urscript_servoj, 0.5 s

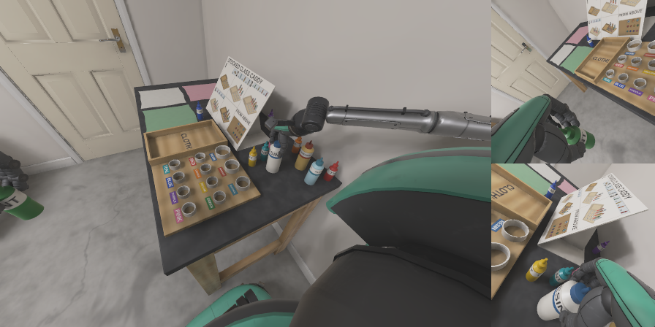R joints 64 103 -70 128 55 -54 61, 416 -419 105, 0 -1 -100, 94 -35 0, 45, tips 15 19 124, 21 78 125, 4 78 125, -12 73 122, -27 75 110. L joints 71 64 -45 129 74 -82 33, 444 169 246, 1 0 -100, -91 42 -1, 24, tips 15 -26 125, 21 -64 126, 4 -65 125, -12 -59 122, -28 -61 109. Torso joints 251. Base. Head -35 40. Camera 120 -48 486, 55 -43 -71, -56 -82 7
servoj([1.1176, 1.8017, -1.2239, 2.2413, 0.9561, -0.9448, 1.0718]) # right
rq_move(136) # right
set_thumb([0.015, 0.019, 0.124]) # right
set_index([0.021, 0.078, 0.125]) # right
set_middle([0.004, 0.078, 0.125]) # right
set_ring([-0.012, 0.073, 0.122]) # right
set_little([-0.027, 0.075, 0.110]) # right
servoj([1.2439, 1.1255, -0.7878, 2.2495, 1.2874, -1.4373, 0.5782]) # left
rq_move(191) # left
set_thumb([0.015, -0.026, 0.125]) # left
set_index([0.021, -0.064, 0.126]) # left
set_middle([0.004, -0.065, 0.125]) # left
set_ring([-0.012, -0.059, 0.122]) # left
set_little([-0.028, -0.061, 0.109]) # left
set_torso([0.251])
set_base([0.000, 0.000, 0.0000])
set_head([-0.6022, 0.6990])

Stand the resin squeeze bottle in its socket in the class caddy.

servoj([1.2089, 1.8315, -1.1018, 2.2570, 1.1442, -1.0806, 0.9520]) # right
rq_move(175) # right
set_thumb([0.017, 0.037, 0.120]) # right
set_index([0.020, 0.065, 0.123]) # right
set_middle([0.004, 0.073, 0.124]) # right
rq_move(231) # left
set_thumb([0.016, -0.031, 0.124]) # left
set_index([0.021, -0.062, 0.125]) # left
set_middle([0.005, -0.063, 0.124]) # left
set_base([0.000, 0.000, 0.0005])
